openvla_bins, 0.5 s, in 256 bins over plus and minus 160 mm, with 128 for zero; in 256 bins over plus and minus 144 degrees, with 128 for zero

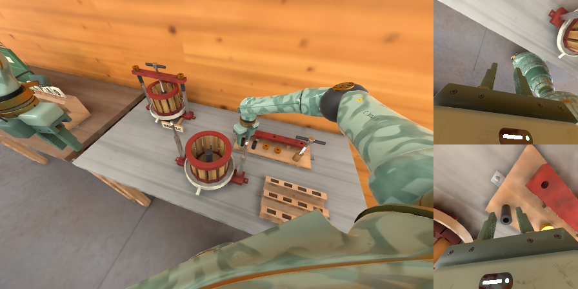R 134 -20 741, 0 63 78, 86 -40 32, 42. L -391 2 381, 0 63 78, 100 8 -6, 36. Base. Camera 1392, 0 -62 -78

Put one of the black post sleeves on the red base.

128 130 129 128 128 128 5 128 128 128 128 128 128 84 128 128 128
